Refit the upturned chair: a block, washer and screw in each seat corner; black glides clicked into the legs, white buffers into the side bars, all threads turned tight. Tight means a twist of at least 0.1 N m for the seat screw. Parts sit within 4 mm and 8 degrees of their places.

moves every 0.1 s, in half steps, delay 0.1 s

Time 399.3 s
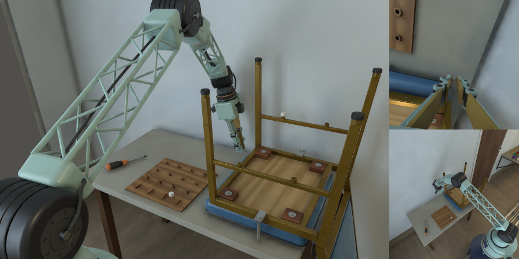C526 R539677572523597494547494588017e483523494

R460458445515568502500
R461456443514568503500
R471458442513568505500
R481462441513568505500
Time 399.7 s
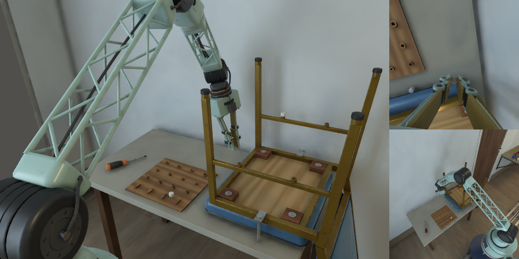C526 R530667560520598497584484553017e479505486

R495462439513568505500
R510462434510568505500
R525464430508568506500
R537466431508568506500
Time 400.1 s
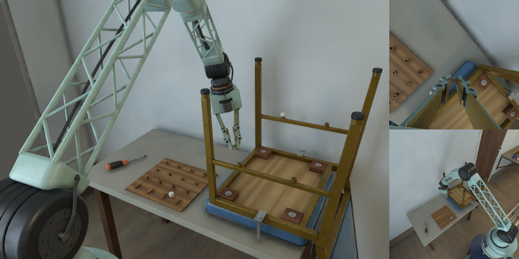C526 R530659546517599498599483503017e479492476

R551466428508568503500
R561466425506570503500
R572466422506570503500
R581470423506568503500
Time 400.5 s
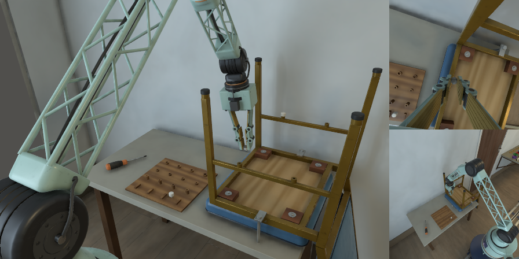C526 R542651530513599498586488451017e486483464

R586470431506568503500
R587468441506568503500
R584470452507568502500
R579470462508566500500
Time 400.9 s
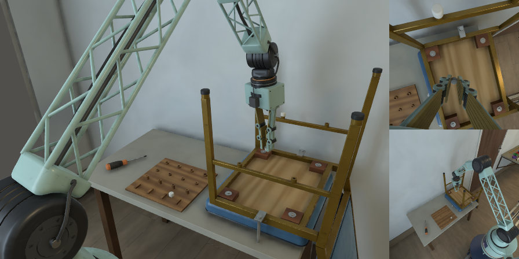C526 R560644516508600498550494414017e497479453

R579468473510566502500
R577468480508568503500
R576470487510568505500
R574470494513566505500
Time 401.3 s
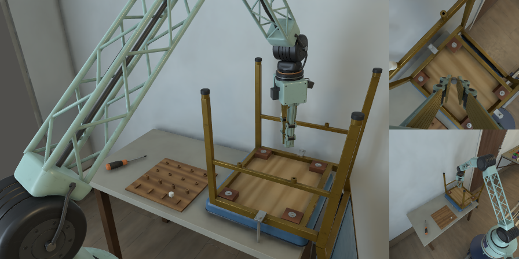C526 R575638511505600501507500400017e506479445

R572468499514566506500
R571468503512568508500
R569468510512566508500
R567470514512566510500
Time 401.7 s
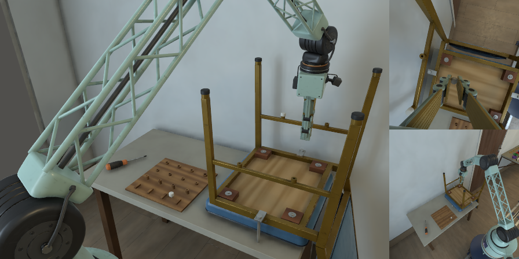C526 R593630510501600508450508413017e515482439

R569470515514566512500
R567470520514566512500
R566468524512566513500
R561472525512562516500
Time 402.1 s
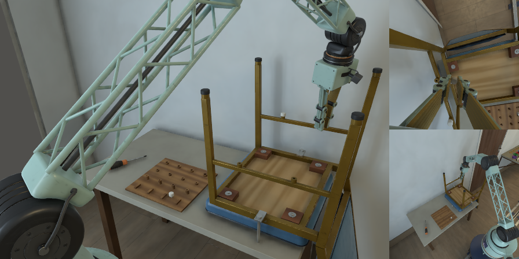C526 R608623514497599516414506450017e524488436

R549478520511548512500
R533484513510532507500
R515492508506516503500
hold
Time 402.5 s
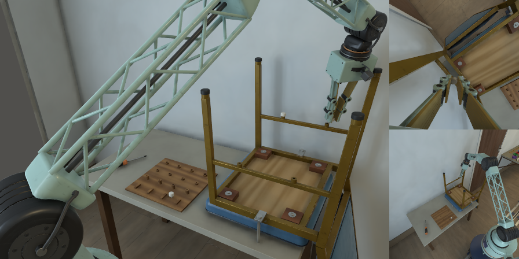C526 R617618518495597523402500480017e531495435

hold
hold
R498504513
R495506524
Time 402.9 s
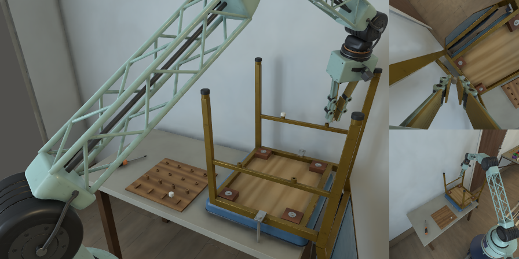C526 R617619518495597524402500480017e531495435

R493508528
R495508524
R496508517
R500508508
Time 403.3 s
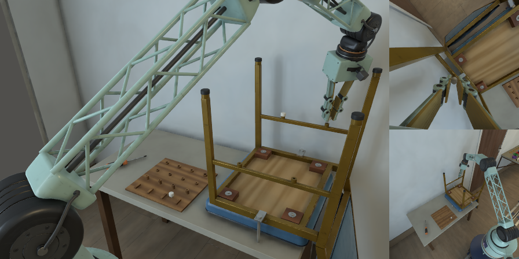C526 R616620524495597523402499480017e531498438

R500506503
R500508500
R500508500
R501506499
